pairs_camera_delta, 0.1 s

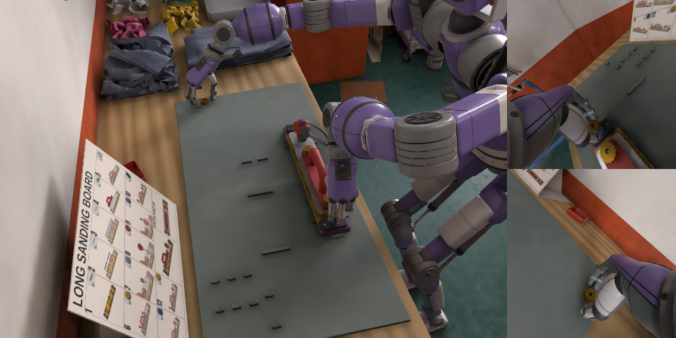R -157 -221 1521, 7 71 70, -86 40 -32, 38, tips 15 20 124, 23 73 125, 6 73 125, -10 40 66. L 187 101 1094, 7 72 69, 3 -69 72, 17, tips 15 -29 124, 24 -61 125, 6 -62 125, -11 -43 55. Base. Camera 915, -7 -71 -70

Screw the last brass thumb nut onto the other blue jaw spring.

R: position x=+0 y=+0 z=+0 grip=-9 thumb thumb_x=+0 thumb_y=+5 thumb_z=+0 index index_x=+0 index_y=-4 index_z=+0 middle middle_x=+0 middle_y=-4 middle_z=+0 ring ring_x=+0 ring_y=+0 ring_z=+0 | L: position x=-1 y=+0 z=+0 grip=-15 thumb thumb_x=+1 thumb_y=-16 thumb_z=-5 index index_x=-2 index_y=+9 index_z=-3 middle middle_x=+0 middle_y=+8 middle_z=-3 ring ring_x=+0 ring_y=+0 ring_z=+0 | base forward=+0 left=+0 turn_left=+0.0
